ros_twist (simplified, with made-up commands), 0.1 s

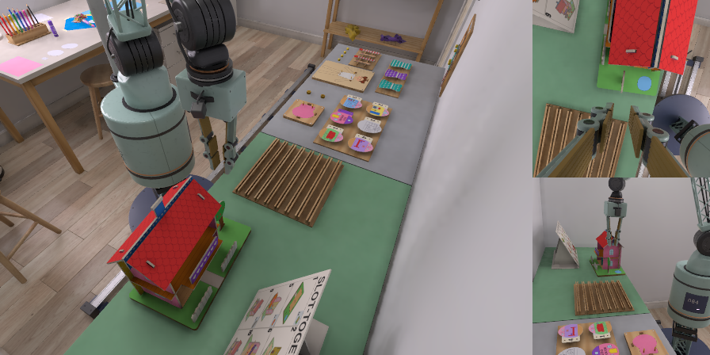R 71 -548 243, -1 -1 -100, -58 81 -1, 28. Base. Camera -133 -1080 790, 37 57 -73, 85 -52 2

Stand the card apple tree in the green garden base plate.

twist: {linear: {x: 0.045, y: 0.031, z: 0.101}, angular: {x: 0.03, y: 0.01, z: -0.01}}
gripper: {position: 0.061}
cmd_vel: {linear: {x: 0.000, y: 0.000}, angular: {z: 0.00}}
